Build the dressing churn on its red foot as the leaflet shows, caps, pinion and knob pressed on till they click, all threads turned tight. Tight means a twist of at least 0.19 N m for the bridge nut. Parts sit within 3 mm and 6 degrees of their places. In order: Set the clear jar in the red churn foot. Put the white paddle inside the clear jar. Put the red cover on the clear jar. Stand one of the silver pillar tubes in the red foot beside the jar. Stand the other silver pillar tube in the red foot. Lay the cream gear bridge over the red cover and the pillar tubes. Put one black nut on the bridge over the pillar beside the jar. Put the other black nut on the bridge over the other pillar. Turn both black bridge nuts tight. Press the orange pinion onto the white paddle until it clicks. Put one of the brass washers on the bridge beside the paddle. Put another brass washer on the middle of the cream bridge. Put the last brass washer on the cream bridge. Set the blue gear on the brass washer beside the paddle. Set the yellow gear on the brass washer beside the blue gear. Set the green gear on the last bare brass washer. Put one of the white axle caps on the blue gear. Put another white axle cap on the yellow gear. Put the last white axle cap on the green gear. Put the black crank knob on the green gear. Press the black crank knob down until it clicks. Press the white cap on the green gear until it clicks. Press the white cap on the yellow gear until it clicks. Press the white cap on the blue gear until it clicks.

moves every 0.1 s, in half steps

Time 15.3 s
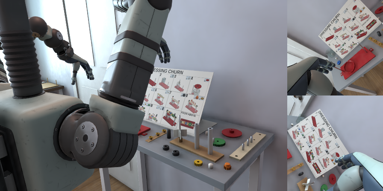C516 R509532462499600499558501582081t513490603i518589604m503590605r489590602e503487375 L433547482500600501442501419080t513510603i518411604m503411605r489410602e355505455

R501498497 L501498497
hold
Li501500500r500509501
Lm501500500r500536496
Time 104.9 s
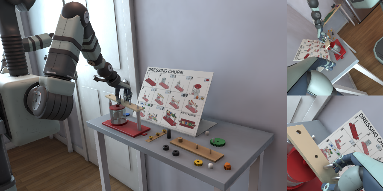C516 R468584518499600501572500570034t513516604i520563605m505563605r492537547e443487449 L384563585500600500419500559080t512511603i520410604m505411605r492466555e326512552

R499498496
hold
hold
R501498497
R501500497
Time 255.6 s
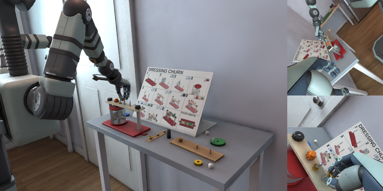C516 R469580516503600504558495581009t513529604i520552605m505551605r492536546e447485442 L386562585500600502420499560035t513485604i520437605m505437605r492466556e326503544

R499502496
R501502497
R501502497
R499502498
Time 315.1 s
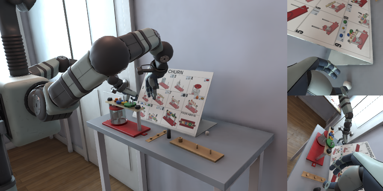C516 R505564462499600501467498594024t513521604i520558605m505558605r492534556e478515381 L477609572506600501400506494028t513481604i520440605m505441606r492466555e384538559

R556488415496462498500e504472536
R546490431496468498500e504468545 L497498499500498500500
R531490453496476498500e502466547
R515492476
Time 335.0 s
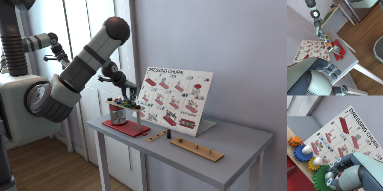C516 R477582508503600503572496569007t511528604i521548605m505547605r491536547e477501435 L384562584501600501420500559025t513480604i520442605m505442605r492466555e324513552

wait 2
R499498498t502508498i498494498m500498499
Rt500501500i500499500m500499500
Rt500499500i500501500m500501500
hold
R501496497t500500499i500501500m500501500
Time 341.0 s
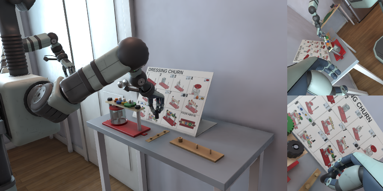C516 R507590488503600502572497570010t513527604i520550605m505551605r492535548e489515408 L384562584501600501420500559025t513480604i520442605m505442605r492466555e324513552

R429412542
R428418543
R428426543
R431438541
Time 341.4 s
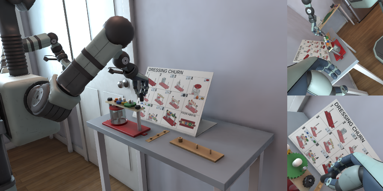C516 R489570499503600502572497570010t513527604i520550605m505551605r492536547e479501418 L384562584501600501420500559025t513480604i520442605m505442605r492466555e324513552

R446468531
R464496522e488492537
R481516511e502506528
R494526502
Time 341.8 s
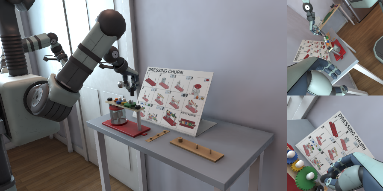C516 R480567505503600502572497569010t513527604i520550605m505551605r492536547e475497425 L384563584501600501420500559025t513480604i520442605m505442605r492466555e324513552

R499518498
hold
hold
hold
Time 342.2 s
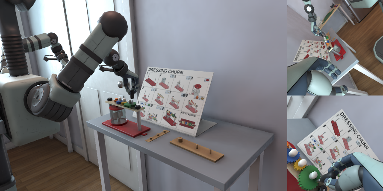C516 R480570505502600502572497570010t513527604i520550605m505551605r492536547e475498426 L384562584501600501420500559025t513480604i520442605m505442605r492466555e324513552

hold
R502500496
R502502496
hold
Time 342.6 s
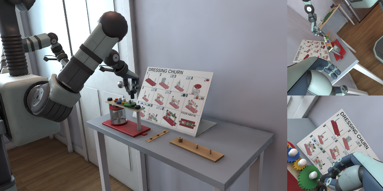C516 R480570505502600502572497570010t513527604i520550605m505551605r492536547e476498426 L384562584501600501420500559025t513480604i520442605m505442605r492466555e324513552

hold
R499498496
hold
R499500496
R499502496504500499500
R498504497
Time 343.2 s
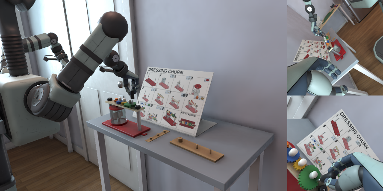C516 R480570505503600504572496570010t513527604i520550605m505551605r492536547e476498425 L384562584501600501420500559025t513480604i520442605m505442605r492466555e324513552

R498508497
R501510497
R501508497
R499506496
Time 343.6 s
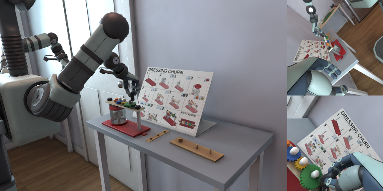C516 R480572505503600504572495569010t513527604i520550605m505551605r492536547e477499426 L384563584501600501420500559025t513480604i520442605m505442605r492466555e324513552

R498504497
R499506498
R501508497
R501510497
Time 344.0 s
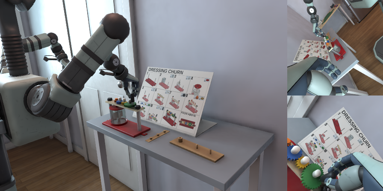C516 R480574505503600504572495569010t513527604i520550605m505551605r492536547e477499426 L384562584501600501420500559025t513480604i520442605m505442605r492466555e324513552

R501510497
R499510496
R499508496
R501506497
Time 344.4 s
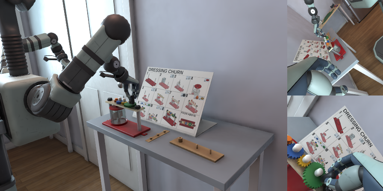C516 R480576505503600504572495570010t513527604i520550605m505551605r492536547e478500427 L384562584501600501420500559025t513480604i520442605m505442605r492466555e324513552

R501506497
hold
hold
R501498497
hold
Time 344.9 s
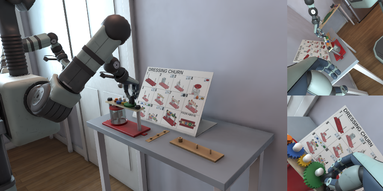C516 R480577505503600504572495570010t513527604i520550605m505551605r492536547e478500427 L384562584501600501420500559025t513480604i520442605m505442605r492466555e324513552

hold
hold
hold
hold
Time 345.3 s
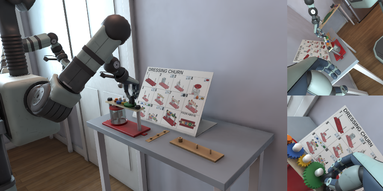C516 R480577505503600504572495569010t513527604i520550605m505551605r492536547e478500427 L384562584501600501420500559025t513480604i520442605m505442605r492466555e324513552

Rt500507498i499496499m500496499
Rt500501500i500499500m500499500
R498498497t500499500i500501500m500501500
hold
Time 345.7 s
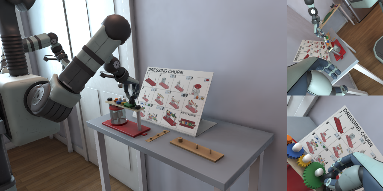C516 R480576505503600504572495569013t513526605i520551606m505552605r492536547e478500427 L384562584501600501420500559025t513480604i520442605m505442605r492466555e324513552

R501498497t500500499i500501500m500501500
R501494497t500499500i500501500m500501500
R501482497t500496500i500505500m500505500
R501468497t500493500i500508499m500507499r500499504
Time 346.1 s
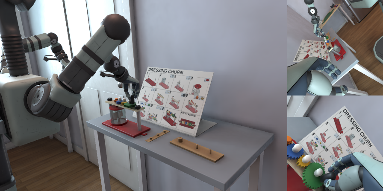C516 R480575505503600504572495569016t513524604i520553606m505554605r492536547e477500427 L384563584501600501420500559025t513480604i520442605m505442605r492466555e324513552

R499458496t500495500i500507500m500505500
R498458497i500504500r500499505
R499474498i500501500r500499504
R501490497r500499504
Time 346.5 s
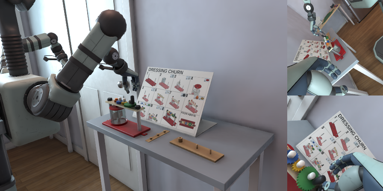C516 R480567505503600504572495569027t512520604i520559605m505559605r492534552e475497424 L384562584501600501420500559025t513480604i520442605m505442605r492466555e324513552

hold
R501500497
hold
Rt513504500i501509501m500504501r500500501
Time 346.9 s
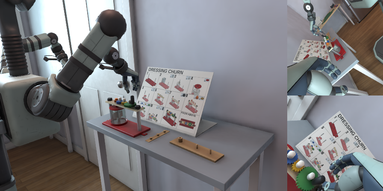C516 R480567505503600504572495569027t512519604i520559605m505559605r492534555e475497424 L384562584501600501420500559025t513480604i520442605m505442605r492466555e324513552

Rt534522493i502528497m500519503r500499513
Rt543538481i502545489m500548497r497521540
Rt531551467i501549478m499560483r494564540
Rt503552462i500531482r494583516
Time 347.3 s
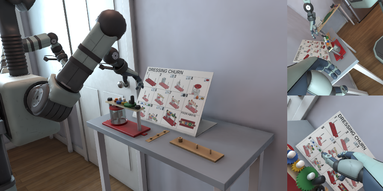C516 R480567505503600504572495569037t561561582i522609592m505613599r487570601e475497424 L384562584501600501420500559025t513480604i520442605m505442605r492466555e324513552

Ri500515489m499524482r496570487
Rt490514490i500506494m499506495r500527487
Rt497500502i497495505m499494505r500506495
Rt497488509i492469520m499462518r501480512
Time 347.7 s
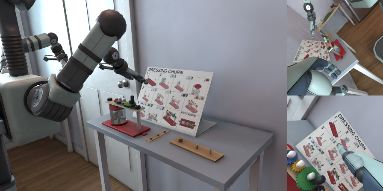C516 R480567505503600504572495569020t551584565i520613590m503621593r486616588e475497424 L384562584501600501420500559025t513480604i520442605m505442605r492466555e324513552

Rt490476511i493442522m500425503r503444510
Rt479466507i496435511m502423471r505422482
Rt472462496i499456502m502450457r505439460
Rt480475493i500479497
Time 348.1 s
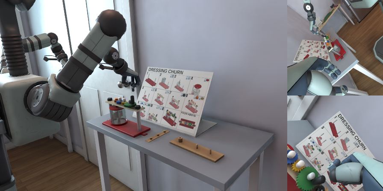C516 R480567505503600504572495569000t527548572i514546606m505538569r491535569e475497424 L384562584501600501420500559025t513480604i520442605m505442605r492466555e324513552

Rt488485494r501495481
Rt494497496i500496499
R501498497500498500500t497499499m500500499r500500496
R501496497500486500500t499498500
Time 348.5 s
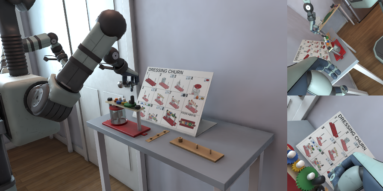C516 R480567505503600504570495571000t518539567i514541605m505536563r492533557e475497424 L384563584501600501420500559025t513480604i520442605m505442605r492466555e324513552

R502492496500472500500t499498500i500499500r500500497
R503488493502458499500
R503486493505446497500
R500488493513440494500
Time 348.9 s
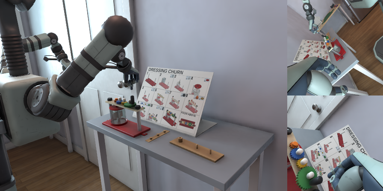C516 R481565504503600507543492590000t518537567i514540605m505537563r492533555e480502414 L384562584501600501420500559025t513480604i520442605m505442605r492466555e324513552

R500490493521440491500
R500502493527454490500
R500516493526468492500
R501524494518482495500
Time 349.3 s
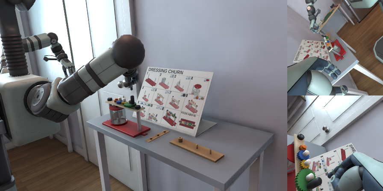C516 R481566504504596526512474596000t518537567i514540605m505537563r492533555e487515400 L384562584501600501420500559025t513480604i520442605m505442605r492466555e324513552

R501524497511492498500e516538487
R497516499
hold
R498498497
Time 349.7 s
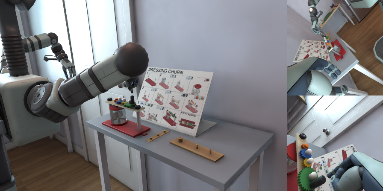C516 R481569504504596529510471595000t518537567i514540605m505537563r492533555e489520398 L384562584501600501420500559025t513480604i520442605m505442605r492466555e324513552

hold
hold
hold
R499508498
R499518498500498500500
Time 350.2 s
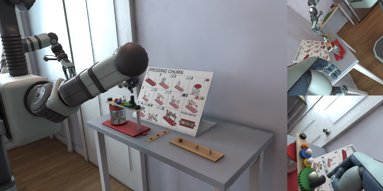C516 R481570504504596529510471595000t518537567i514540605m505537563r492533555e489520398 L384562584501600501420500559025t513480604i520442605m505442605r492466555e324513552

R499522498
R499520496
R499518496
R498522494498500501500
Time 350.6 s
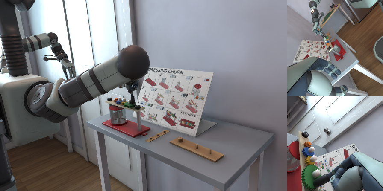C516 R481573504504595530510470595000t518537567i514541605m505537563r492533555e490522398 L384562584501600502420500559025t513480604i520442605m505442605r492466555e324513552

R498526494
R501526494
R498528494i500498499
R498530494i500498499
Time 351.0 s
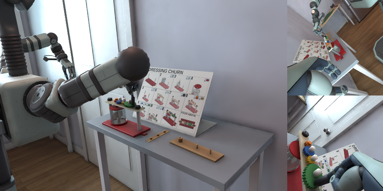C516 R481574504504595531510469594000t518537567i514542605m505537563r492533555e490523398 L384562583501600501420500559025t513480604i520442605m505442605r492466555e325513552

hold
hold
R499510498491500504500i501496499
R498494501489498505500
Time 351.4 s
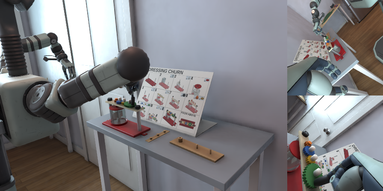C516 R481574504504595531510469595000t518537567i514542605m505537563r492533555e490522398 L384562584501600501420500559025t513480604i520442605m505442605r492466555e325513552

R498484504
R493478504497500499500i500497499
R487480509i499500500
R483490514i500501500
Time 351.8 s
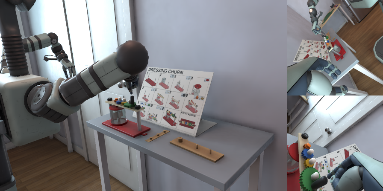C516 R480570505502596526510474596000t518537567i515538604m505537563r492533555e489518401 L384562584501600501420500559025t513480604i520442605m505442605r492466555e324513552

R484510513i500502501
R489528509
R495536503i500501500
R498534497i500501500
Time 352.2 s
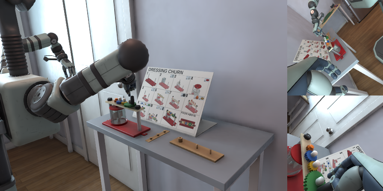C516 R478575508502597526510474596000t518537567i515539604m505537563r492533555e490518405 L384563584501600501420500559025t513480604i520442605m505442605r492466555e324513552

R498526494
R498520494i499501501
R499516496
R500520493
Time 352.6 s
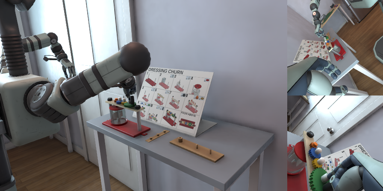C516 R477578508502596527510473596000t518537567i515539604m505537563r492533555e491520405 L384562584501600502420500559025t513480604i520442605m505442605r492466555e324513552

R500526493i500501500
R500532493i500502501
R503534493
R502534492
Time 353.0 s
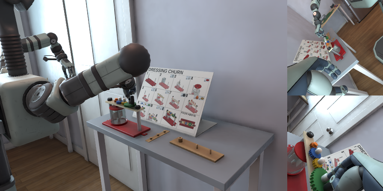C516 R477579507503596529510471595000t518537567i515539604m505537563r492533555e491521404 L384562583501600501420500559025t513480604i520442605m505442605r492466555e325513552

R501534494
hold
R501534494
Ri499502501
R501532494
R502516499i499503501e504504509
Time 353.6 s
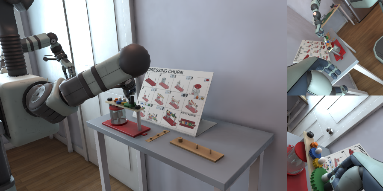C516 R477579507502596529510471595000t518537567i515539604m505537563r492533555e491522404 L384562583501600502420500559025t513480604i520442605m505442605r492466555e325513552

R501498502493500500500
R501488504
R494480509
R476480521i500499500
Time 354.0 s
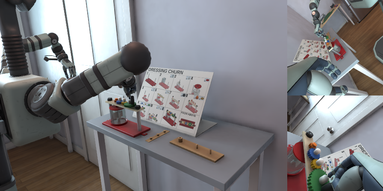C516 R478578508502597526510474596000t518537567i514542605m505537563r492533555e491519406 L385563584501600501420500559025t513480604i520442605m505442605r492466555e325513552

R460490534
R463502532
R478510522
R491516508
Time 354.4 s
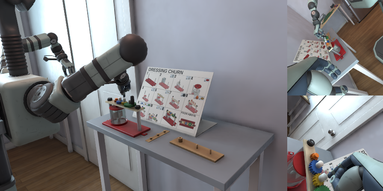C516 R470577515503597526510474596000t518537567i514541605m505537563r492533555e489515415 L384563584501600501420500559025t513480604i520442605m505442605r492466555e324513552

R498522497
R499520491
R501522490
R502526492i500498499
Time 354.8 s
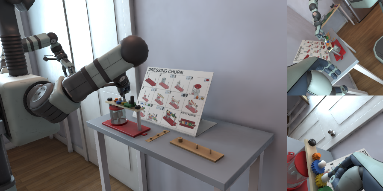C516 R470579515503596528510472596000t518537567i514543605m505537563r492533555e490516416 L384562584501600502420500559025t513480604i520442605m505442605r492466555e324513552

R502530492i501497499
R502534492
R502536492
hold
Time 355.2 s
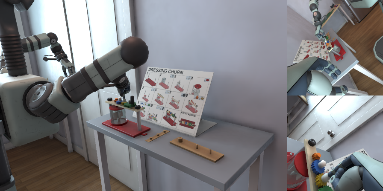C516 R470579515503596529510470595000t518537567i514543606m505537563r492533555e490517415 L384562583501600502420500559025t513480604i520442605m505442605r492466555e325513552

Ri500496499
hold
Ri501495498
Ri501493498
R502538492
R501542490i501494498
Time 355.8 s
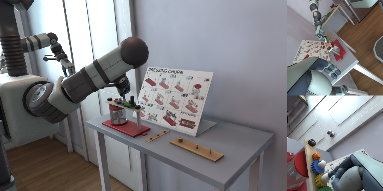C516 R470579515503595530510470595000t518537567i514542605m505537563r492533555e491517415 L384562584501600501420500559025t513480604i520442605m505442605r492466555e325513552

R501544490i501493497
R501546490
Ri501492497
Ri502490496
hold
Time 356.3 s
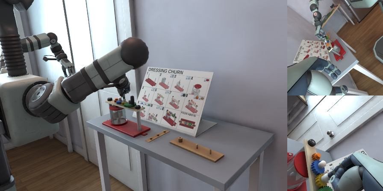C516 R470579515503595531510469595000t518537567i514542605m505537563r492533555e491518415 L384562583501600502420500559025t513480604i520442605m505442605r492466555e325513552

Ri501492497
R501544490i501492497
R501524494487498502500
R502502499486498500500i502491497
R499490503
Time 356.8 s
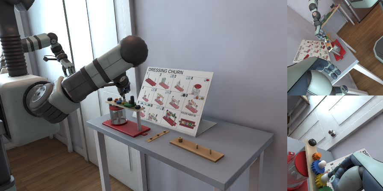C516 R470579516503596526509474596000t518537567i514541605m505537563r492533555e490516417 L384563584501600501420500559025t513480604i520442605m505442605r492466555e325513552

R495482503i502491497
R480480513i500497499e494488523
R469490523i499502501
R473502525i499504501
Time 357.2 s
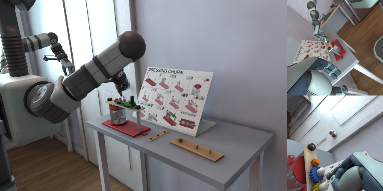C516 R466576519503597524509475596000t518537568i516536603m505537563r492533555e488512422 L384562583501600502420500559025t513480604i520442605m505442605r492466555e324513552

R485510517i499504502
R493518504i500501500
R497522495i500501500
R499520491
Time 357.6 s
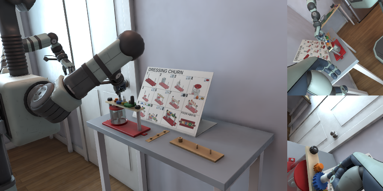C516 R464578522503597525510475596000t518537567i515539604m505537563r492533555e487513425 L384562584501600501420500559025t513480604i520442605m505442605r492466555e324513552

R499526491
R500530493i499501500
R502534492i500499500
R501536490
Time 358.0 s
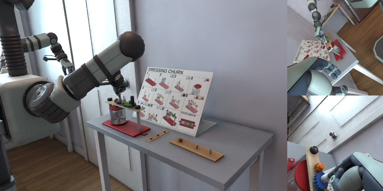C516 R464579522503596527510473596000t518537567i515540604m505537563r492533555e488513425 L384562584501600501420500559025t513480604i520442605m505442605r492466555e325513552

R501540490
Ri500501500
hold
hold
Ri499500500
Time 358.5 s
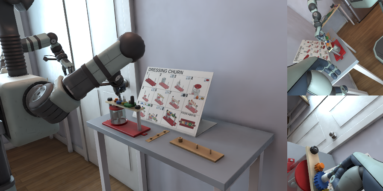C516 R464579521503596528510472595000t518537567i515539604m505537563r492533555e488514425 L384562583501600501420500559025t513480604i520442605m505442605r492466555e325513552

R500534493i499500500
R501520494
R501502497i500501500
R501484497i499502501
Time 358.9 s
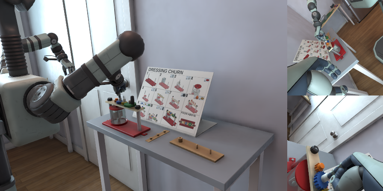C516 R464579521503597525509475596000t518537567i515539604m505537563r492533555e487513425 L384563584501600501420500559025t513480604i520442605m505442605r492466555e325513552

R503468491494498502500
R517456472489492502500i500502501
R532458450484488501500
R547470430478482500500e504506437
